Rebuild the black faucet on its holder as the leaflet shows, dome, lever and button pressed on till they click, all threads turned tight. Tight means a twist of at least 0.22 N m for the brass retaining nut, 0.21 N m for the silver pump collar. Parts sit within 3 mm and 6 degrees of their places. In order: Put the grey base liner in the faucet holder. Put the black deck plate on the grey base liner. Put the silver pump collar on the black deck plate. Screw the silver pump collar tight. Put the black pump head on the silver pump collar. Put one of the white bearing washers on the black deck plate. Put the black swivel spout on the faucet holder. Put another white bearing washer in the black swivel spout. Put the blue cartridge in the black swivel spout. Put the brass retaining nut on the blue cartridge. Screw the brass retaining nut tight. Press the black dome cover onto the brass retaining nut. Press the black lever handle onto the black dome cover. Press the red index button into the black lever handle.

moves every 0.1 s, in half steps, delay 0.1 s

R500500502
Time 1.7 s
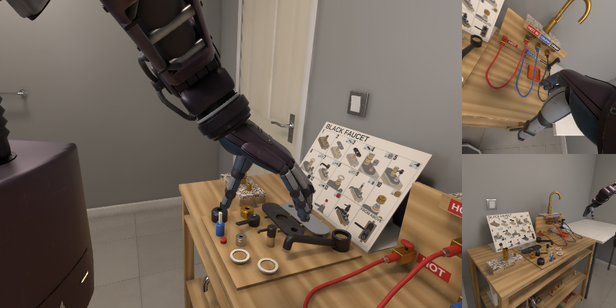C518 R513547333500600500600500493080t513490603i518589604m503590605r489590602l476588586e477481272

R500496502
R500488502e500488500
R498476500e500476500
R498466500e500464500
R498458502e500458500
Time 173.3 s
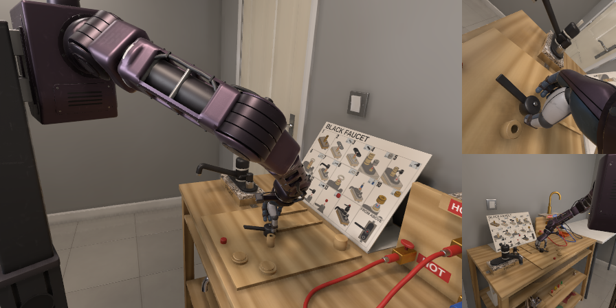C518 R532611422501600500483500599045t513510604i518568605m503568605r490569602l477571592e509527356

R496518499
hold
hold
hold
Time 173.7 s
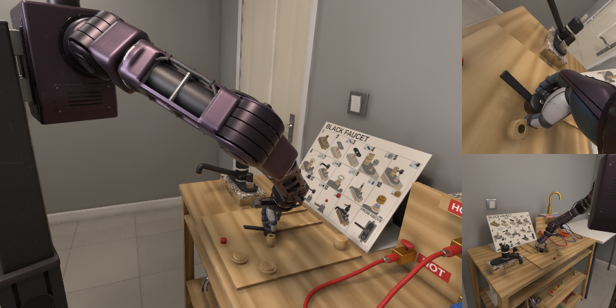C518 R532614422501600500484500599045t513510604i518568605m503568605r490569602l477571592e509528357

Rt500512500i500488500m500488500r500488500l500489500
hold
Rt500512500i500488500m500489500r500488500l500489500
Rt500506499i500499499m500500499r500497500l500497500
Rt501518495i499494498m500498498
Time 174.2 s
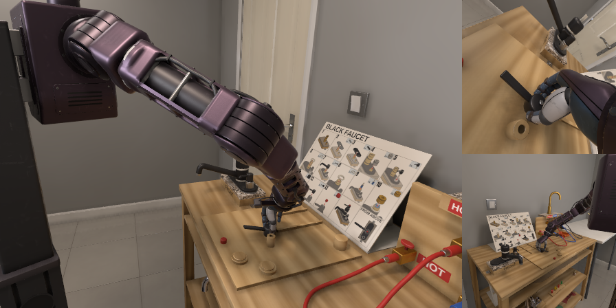C518 R532613422501600500484500599030t513517605i518559606m503560606r490557602l477559592e509528357

Rt502528490i499489496m501495497
Ri499486496m501492497
Rt502526491i500482495m501487497r500497500l500497500
Rt502521493i500483496m500487497
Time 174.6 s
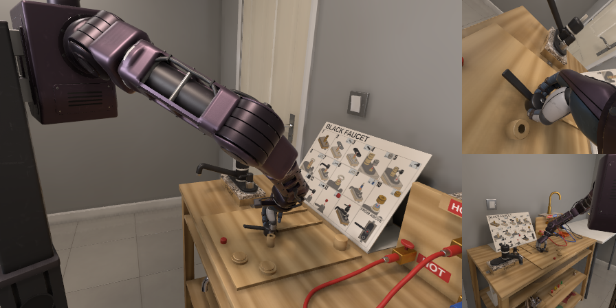C518 R532614422501600500484501599028t513522604i518562605m503563605r489558602l477560592e509528357

Rt501516496i500486497m500489498
Rt501517495i499487497m500490497
hold
Rt502520494
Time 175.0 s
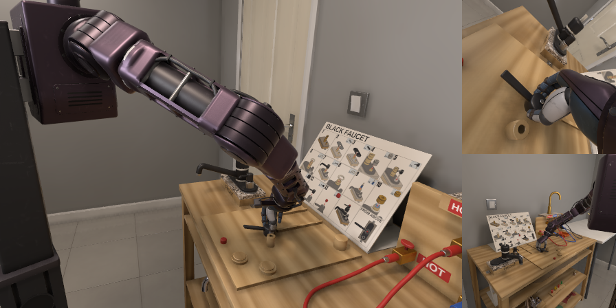C518 R532613422501600500484500599028t513520604i518560605m503561606r489555602l477557592e509528357

R500500502
hold
Rt502522493i499487497
hold
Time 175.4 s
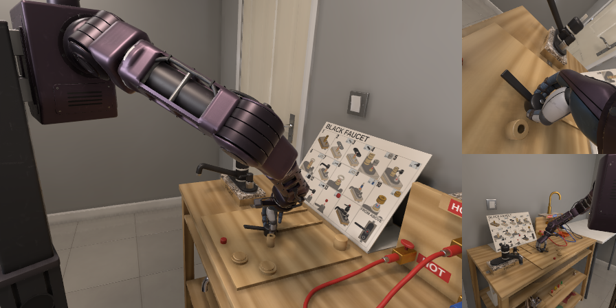C518 R532614422501600500484500599028t513520604i518560605m503561605r489555602l477557592e509529357

Rt501523493
Ri499486496m501491497
R498496500t502524492m501490497
R498480500
R498462502t502524492
R496446511
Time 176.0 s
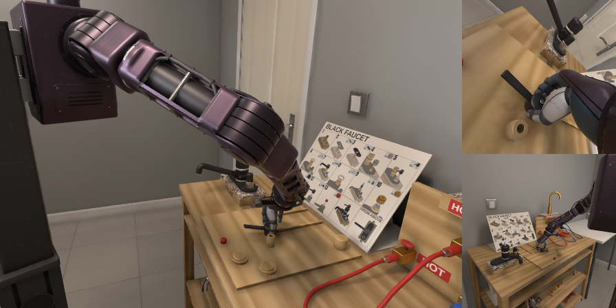C518 R532611422501600500484500599028t513520604i518560605m503561605r489555602l477557592e509526356

R491438526t502525491i500485496
R486438556500498500500t502527490i500484495m501489496
R477444583500494500500
R472446600500494500500
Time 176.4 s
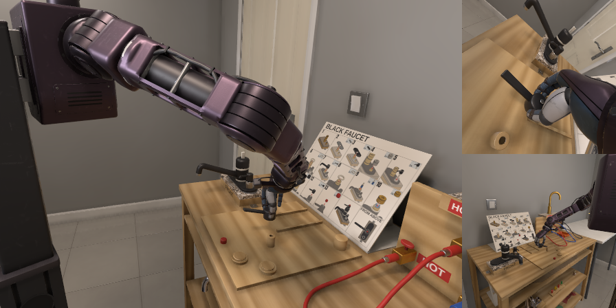C518 R530598432501600500482501598028t513520604i519560605m504561605r489555602l477557592e512522358

R473446604500494500500e526492562
R473448604
R473448602500496500500
R471448602500494500500
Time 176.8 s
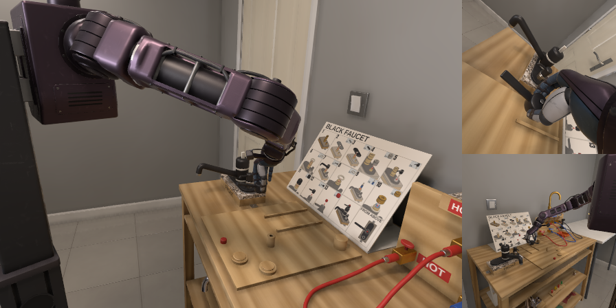C518 R525588453501600499479501598028t513520604i519560605m504562605r489555602l477557592e517521371

R473448602500494500500
R473448602502494500500
R473448602
R472448600500496498500
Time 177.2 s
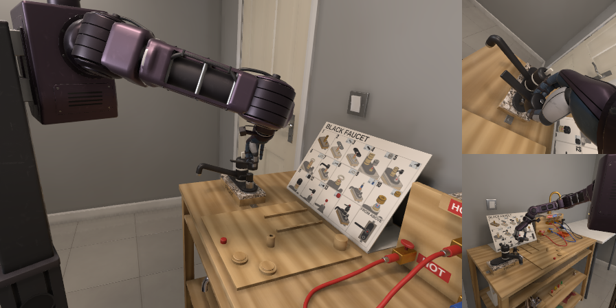C518 R521578472501600500475500597028t513520604i519560605m504562605r489555602l477557592e519520389

R472452596500494498500e497478589
R475466583
R481486563
R489508535500498500500
